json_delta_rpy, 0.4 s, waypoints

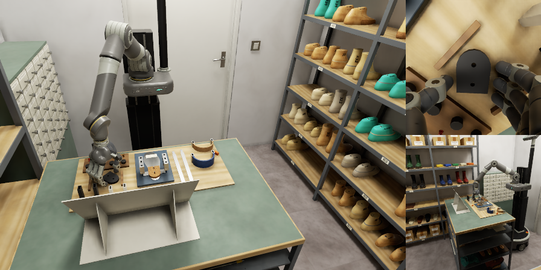R 613 -218 33, 0 0 -100, 67 -74 0, 66, tips 0 -46 176, 30 44 178, 0 44 178, -30 44 178. Base. Camera 1594 -71 858, -80 25 -55, 27 96 4

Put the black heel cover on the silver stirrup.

{"arm": {"position": {"x": -0.3, "y": 0.2, "z": 0.1}, "rotation": {"roll": 0.1, "pitch": 0.0, "yaw": 0.0}, "grip": 0.34, "thumb": {"thumb_x": 0.0, "thumb_y": 8.0, "thumb_z": 0.1}, "index": {"index_x": 0.0, "index_y": -8.5, "index_z": 0.1}, "middle": {"middle_x": 0.0, "middle_y": -7.6, "middle_z": 0.1}, "ring": {"ring_x": 0.0, "ring_y": -8.5, "ring_z": 0.1}}, "base": {"forward": -0.2, "left": 0.0, "turn_left": 0.0}}
